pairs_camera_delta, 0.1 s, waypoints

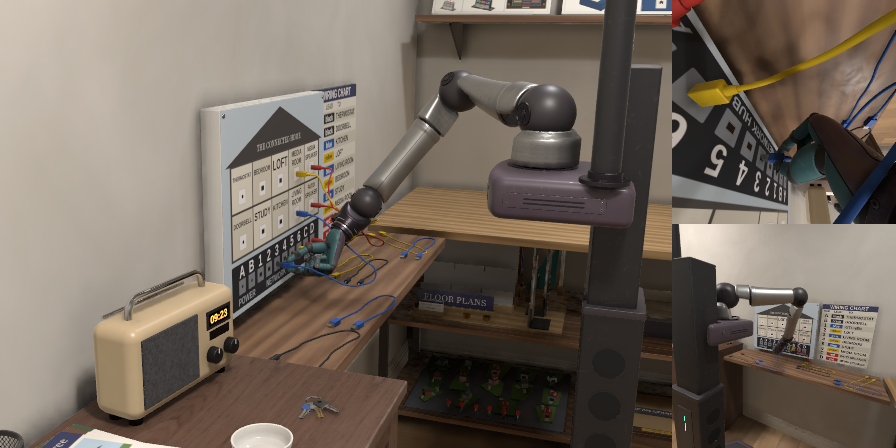R -102 97 1801, -91 17 -37, 17 99 3, 1, tips 13 34 125, 16 56 126, 6 45 63, -10 43 55, -22 42 50. Base. Camera 624, 1 -97 -24

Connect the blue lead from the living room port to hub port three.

position x=-5 y=-1 z=+2 grip=-1 thumb thumb_x=+3 thumb_y=+13 thumb_z=-3 index index_x=+2 index_y=-13 index_z=-4 middle middle_x=+0 middle_y=+0 middle_z=+0 ring ring_x=+1 ring_y=-1 ring_z=+0 little little_x=+0 little_y=+0 little_z=+0 | base forward=+0 left=+0 turn_left=+0.0
